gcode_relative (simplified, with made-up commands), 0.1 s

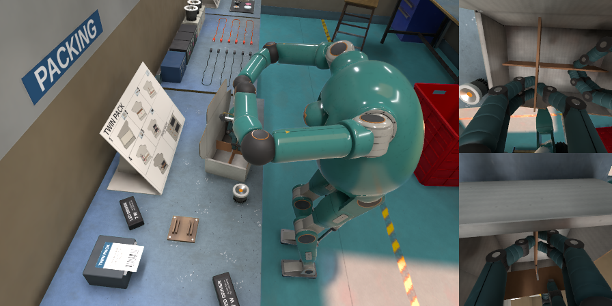R 430 -27 39, -2 44 -90, -98 16 10, 0, tips 0 -7 145, 12 7 146, -12 7 146. L 423 60 94, 2 9 -100, -20 -97 -9, 0, tips 0 8 144, 12 -6 146, -12 -6 146. Base. Camera 418 916 901, 3 -71 -70, -99 -10 5

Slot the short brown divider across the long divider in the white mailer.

T2 G91 G1 X-0.5 Y-0.4 Z-2.3
